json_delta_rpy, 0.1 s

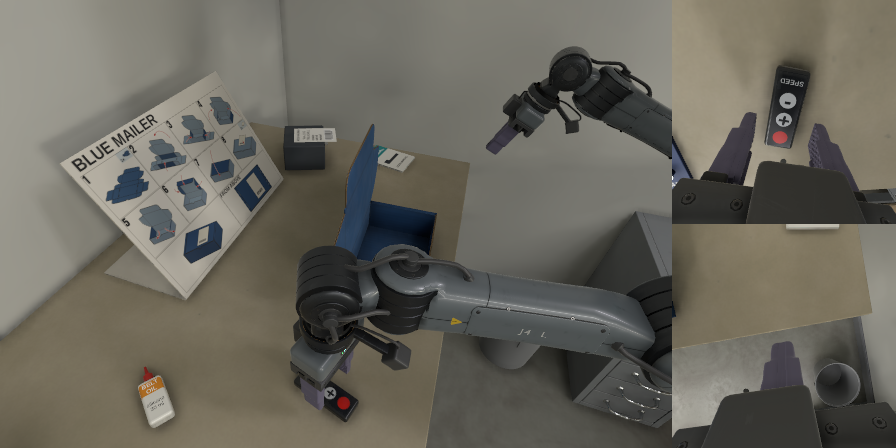R 406 -268 140, 42 -1 -91, 0 -100 1, 0. L 589 348 52, 0 0 -100, -28 -96 0, 55. Base. Camera 499 599 582, 24 -71 -66, -94 -33 2

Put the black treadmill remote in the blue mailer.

{"left": {"position": {"x": 0.8, "y": -0.8, "z": -7.4}}}
